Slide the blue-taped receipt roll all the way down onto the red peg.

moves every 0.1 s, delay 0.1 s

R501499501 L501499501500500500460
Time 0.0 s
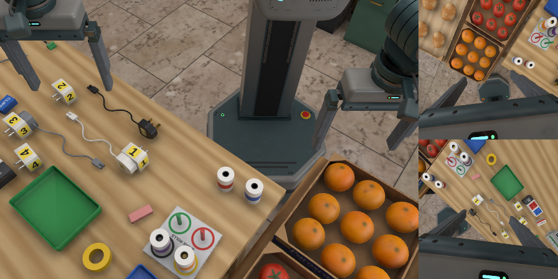C556 R439626366500600500400500501128e425557450 L571638340500600500400500501128e646591375

L494503501498498500460e494495500
L484510501495495499460e488489501
L472519501492490498478e477491499
L462525502490487497500
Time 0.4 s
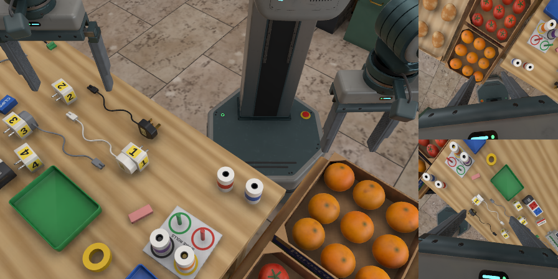C556 R440626365500600500400500501128e425557450 L566641340501600496400501495066e643588375

L455529501488485497500
L453531501487485497500
R501498502 L453533501486484497500
L455533501486484497500
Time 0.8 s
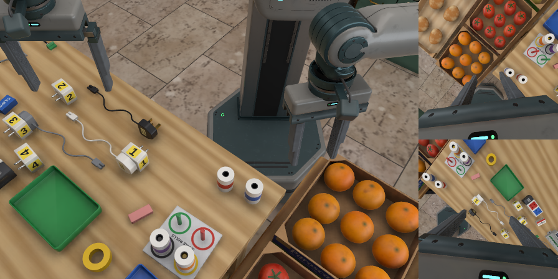C556 R439626365500600500400500501128e425557450 L550652340508598482403504477066e628589374

L457535501487484497500
L459537501487485497500
L465539501487485497500
L472539501488487498500
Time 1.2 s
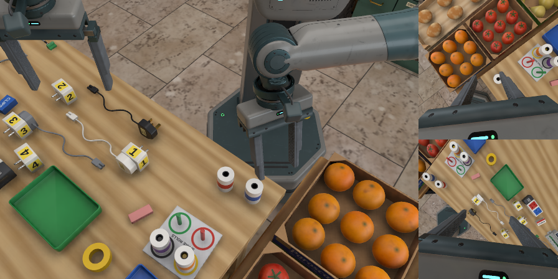C556 R439626366500600500400500501128e425556450 L536665340517594470409503459066e609594375

R502499501 L481534501490489498500
L490527501492492499500
L496518501495494499500
L500509501497497500500
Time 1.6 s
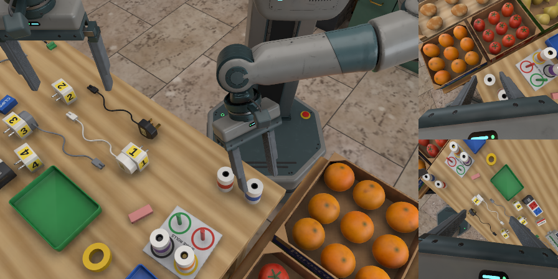C556 R439626366500600500400500501128e425556450 L531675340523590463414500448066e599599377

hold
hold
hold
hold
hold
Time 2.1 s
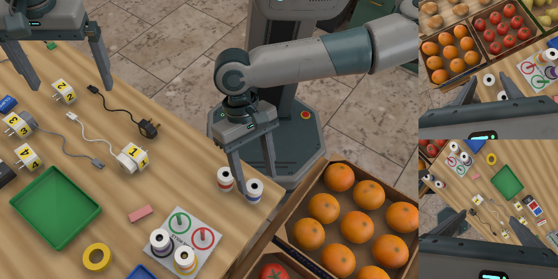C556 R439626366500600500400500501128e425556450 L531677340523590463415500447066e599600377

L501498502
L502498502
hold
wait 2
L501506501
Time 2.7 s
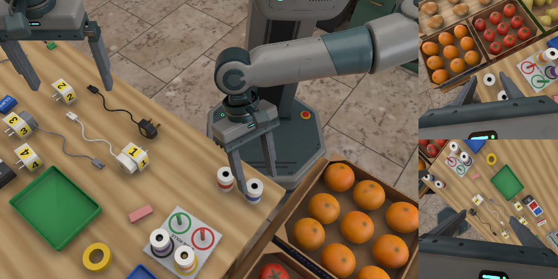C556 R439626366500600500400500501128e425556450 L531676340523590463415500447066e599600377

L501515501
L501527501
L501534500
L501533500
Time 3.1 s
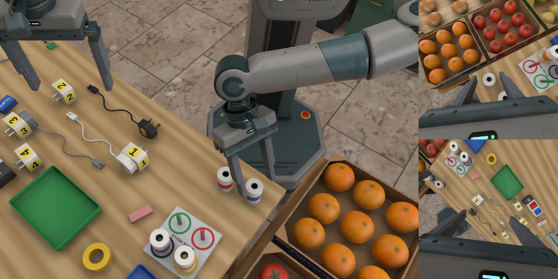C556 R439626366500600500400500501128e425556450 L531684340523590463415500447066e598604376

L501526501
L501515502
hold
hold
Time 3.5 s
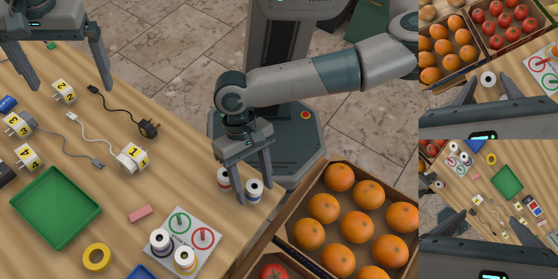C556 R439626366500600500400500501128e425556450 L531691340523590463415500447066e598609376

hold
L501499501500500500460
hold
hold
hold
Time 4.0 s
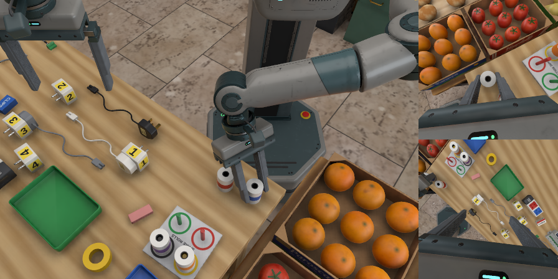C556 R439626366500600500400500501128e425556450 L531691340523590463415500447038e598609376

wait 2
L501493501
L501485501
L501475501
L501468501500501500500
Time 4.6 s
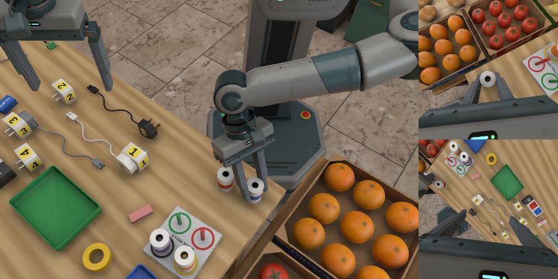C556 R439626366500600500400500501128e425556450 L531689340523590463415500447039e598606376

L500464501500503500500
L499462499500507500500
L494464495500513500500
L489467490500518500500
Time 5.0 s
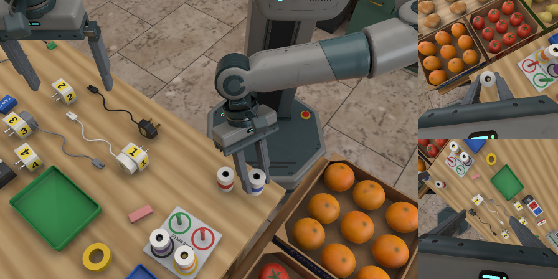C556 R439626366500600500400500501128e425556450 L531677340521590462412500452039e600599376

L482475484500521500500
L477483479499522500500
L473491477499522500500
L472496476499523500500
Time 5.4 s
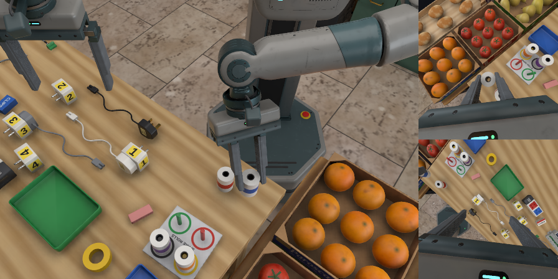C556 R439626366500600500400500501128e425556450 L523669333510590458403500477026e599596377

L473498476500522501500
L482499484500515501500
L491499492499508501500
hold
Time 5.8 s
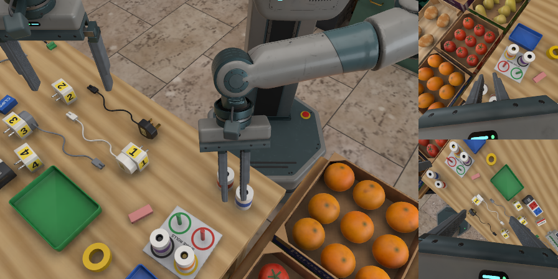C556 R439626366500600500400500501128e425556450 L516669327502590457400500496026e597598378

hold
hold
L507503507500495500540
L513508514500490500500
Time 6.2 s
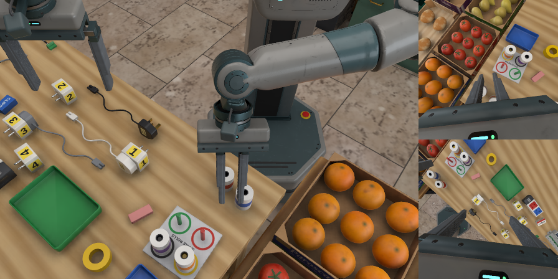C556 R439626366500600500400500501128e425556450 L515669326501590456400500497027e597598377

L520514521500484500500
L523518524500481500500
L521524521500480500500
L517530517500482500500
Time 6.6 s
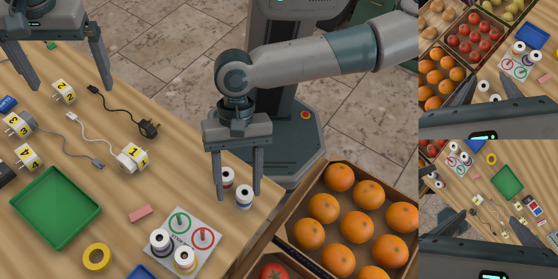C556 R439626366500600500400500501128e425556450 L522674333509590457402500479066e599600377

L510535511500488500500
L505537506
L502532503
L502526501
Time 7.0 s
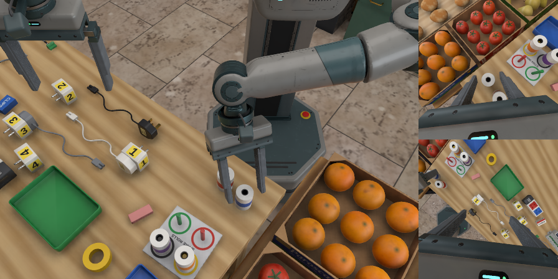C556 R439626366500600500400500501128e425556450 L525686336515590458406500466066e597607376

L502515501
hold
hold
hold
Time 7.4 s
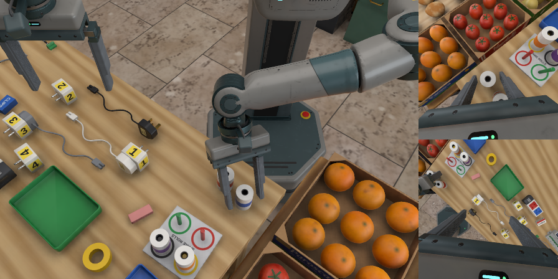C556 R439626366500600500400500501128e425556450 L525691336515590458406500466066e597609376

L501499501500500500460
hold
hold
hold
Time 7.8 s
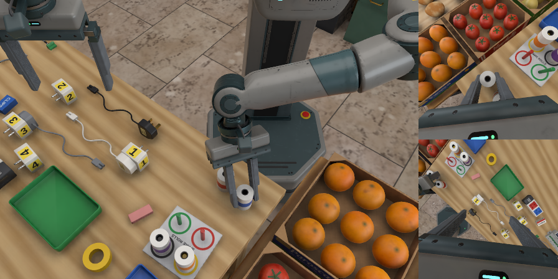C556 R439626366500600500400500501128e425556450 L525691336515590458406500466039e597609376

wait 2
L501491501
L501482501
L501468501500501500500
L500459501500503500500
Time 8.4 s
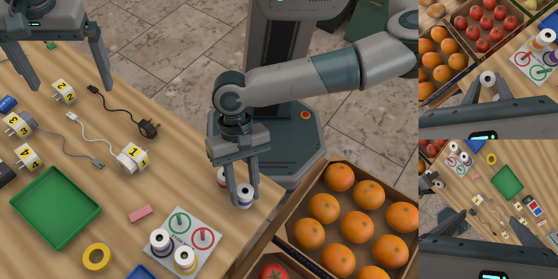C556 R439626366500600500400500501128e425556450 L525685336514590458406500467039e597606376

L496454498500509500500
L491454493500516500500
L482464484500521500500
L474475476500523500500
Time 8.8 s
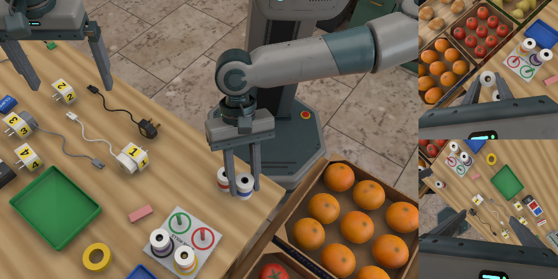C556 R439626366500600500400500501128e425556450 L522672334508590457402500482039e599598377

L468486470500523500500
L465493467499524500500
L464498467499524501500
L465500467499524501500
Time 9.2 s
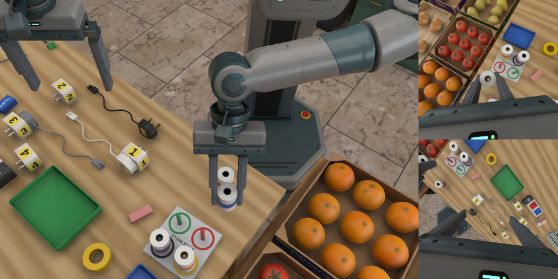C556 R439626366500600500400500501128e425556450 L510669323497590457400501509039e593600378

L470504473499521501500
L477508479498517501500
L485510487498513501500
L492510494499509501500
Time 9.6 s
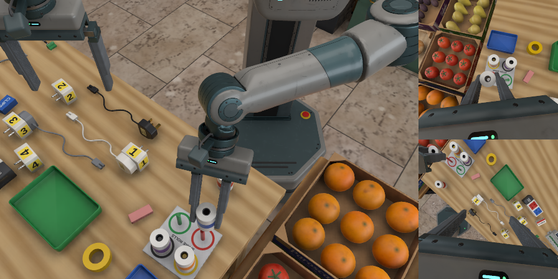C556 R439626366500600500400500501128e425556450 L501672314487590458405500531039e587605380

L497506498
L500503500500502500500
hold
hold
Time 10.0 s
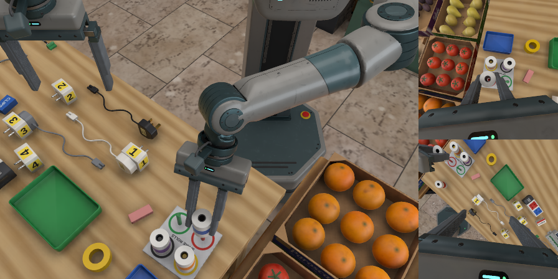C556 R440626366500600500400500501128e425556450 L500674313485590459406500535039e586607380

L501499502
hold
L501501502
L501504501
L501507501
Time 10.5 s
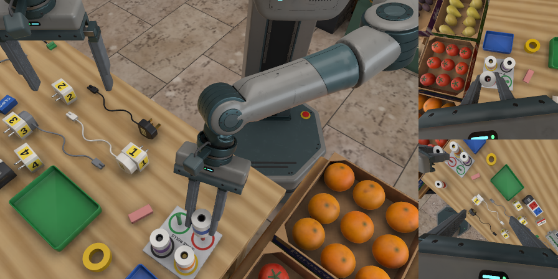C556 R439626366500600500400500501128e425556450 L500674314485590459406500535039e586608380

L502508501
L502508501
L502508501
L501511501
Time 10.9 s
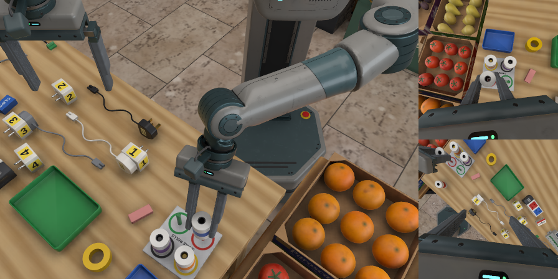C556 R439626366500600500400500501128e425556450 L500678313485590459406500535039e586609380

L501515502
L501518502
L501520501
L501519501
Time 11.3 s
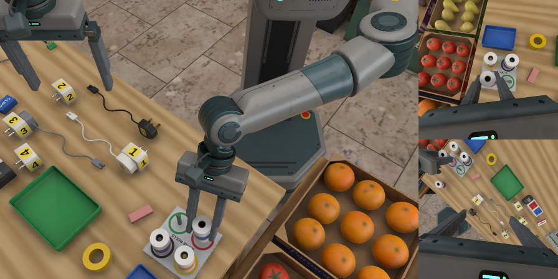C556 R439626366500600500400500501128e425556450 L500684313485590459406500535039e586613380

L501517502
L501513502
L501509502
L502505501
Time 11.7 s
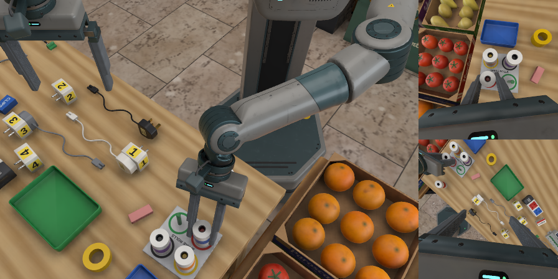C556 R439626366500600500400500501128e425556450 L500689313485590459406500535039e585616380

L502502501
hold
hold
L501499501500500500500
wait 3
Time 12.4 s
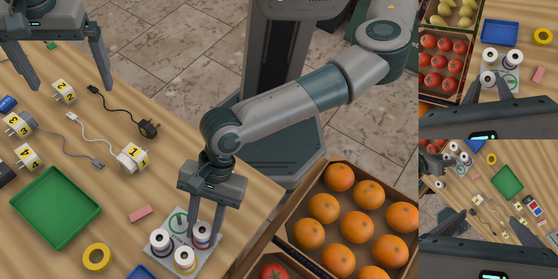C556 R439626366500600500400500501128e425556450 L500689313485590459406500535039e586617380

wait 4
L501498501500500500517
hold
hold
L502493502
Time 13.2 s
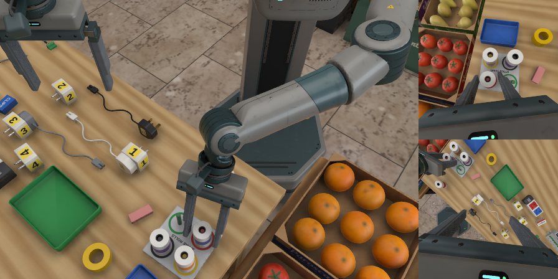C556 R439626366500600500400500501128e425556450 L500689313485590459406500535056e585616380

L502484502
L502468502
L502453501
L501441501
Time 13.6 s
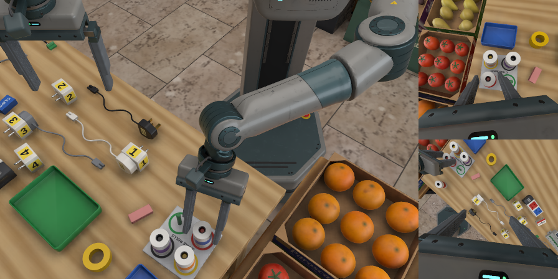C556 R439626366500600500400500501128e425556450 L500681313485590459406500535056e586611380

L501436502
L501441502
L501452502
L502469502
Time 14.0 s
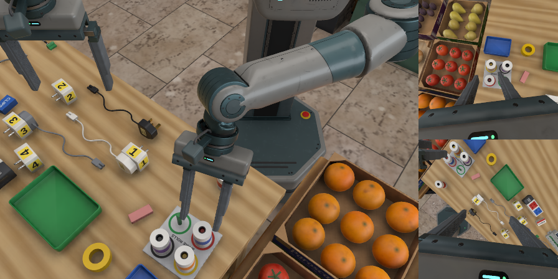C556 R439626366500600500400500501128e425556450 L500661314485590459406500535056e586600381

L502483501
hold
hold
hold
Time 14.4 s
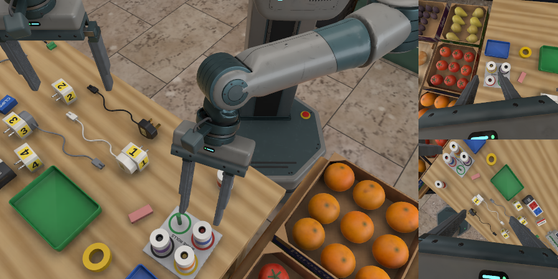C556 R439626366500600500400500501128e425556450 L500658313485590459406500535056e586598382

hold
hold
hold
hold
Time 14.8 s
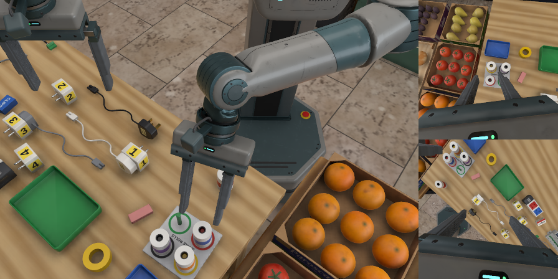C556 R439626366500600500400500501128e425556450 L500657314485590459406500535056e586598382

hold
hold
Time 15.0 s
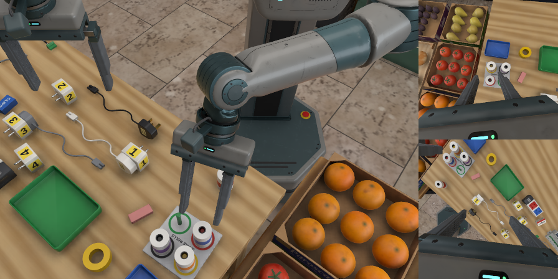C556 R439626366500600500400500501128e425556450 L500657313485590459406500535056e586598382

hold
hold
hold
hold
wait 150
done
